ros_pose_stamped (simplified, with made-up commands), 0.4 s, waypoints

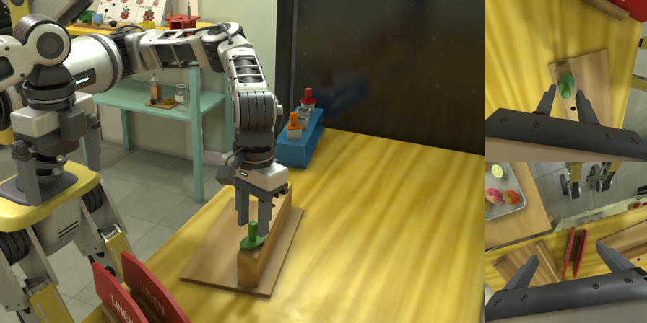R 321 -234 1111, 0 0 -100, 0 100 0, 110. L 527 -26 980, 0 -1 -100, -96 26 0, 38. Base. Camera 903 -721 1497, -44 78 -45, 87 50 0
right_pose: {position: {x: 0.3208, y: -0.2341, z: 1.1106}, orientation: {x: 0.000, y: -1.000, z: 0.000, w: 0.000}}
right_gripper: {position: 0.1100}
left_pose: {position: {x: 0.5267, y: -0.0264, z: 0.9801}, orientation: {x: 0.607, y: -0.795, z: 0.002, w: 0.003}}
left_gripper: {position: 0.0379}
base: {forward: 0.0000, left: 0.0000, turn_left: 0.000}

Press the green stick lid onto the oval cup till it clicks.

right_pose: {position: {x: 0.3207, y: -0.2342, z: 1.1103}, orientation: {x: 0.000, y: -1.000, z: 0.000, w: 0.000}}
left_pose: {position: {x: 0.5263, y: -0.0267, z: 0.9627}, orientation: {x: 0.604, y: -0.797, z: 0.002, w: 0.002}}
base: {forward: -0.0001, left: 0.0000, turn_left: 0.000}
